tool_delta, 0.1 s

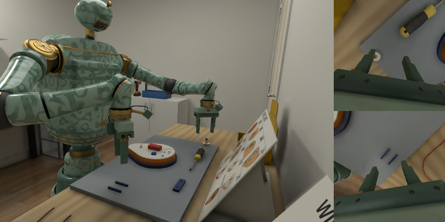R -134 263 577, 0 100 0, 48 0 -88, 56. L 200 275 930, 0 100 1, -97 0 -24, 65. Base. Camera 1150, 1 19 98, 100 -4 0

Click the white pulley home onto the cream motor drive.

R500500500 L457470511500500470501 B500500500
